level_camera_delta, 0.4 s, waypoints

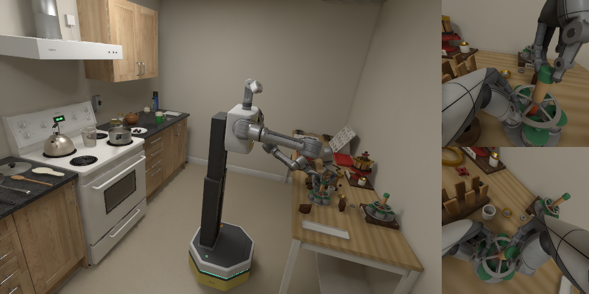R 806 778 1446, -26 96 4, 96 26 -12, 25, tips 15 28 134, 27 67 135, 8 70 135, -11 46 60. L 801 867 1496, 3 76 -65, -100 1 -3, 0, tips 19 -44 118, 20 -56 121, 7 -49 68, -11 -47 60. Base. Camera 1772, 3 37 93, 100 -9 0

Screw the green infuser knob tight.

R500505496499553501486t505544481i496483493m498478490r500499501 L500510501501500501501t499498501i501503498m500501501r500501500 B500500500
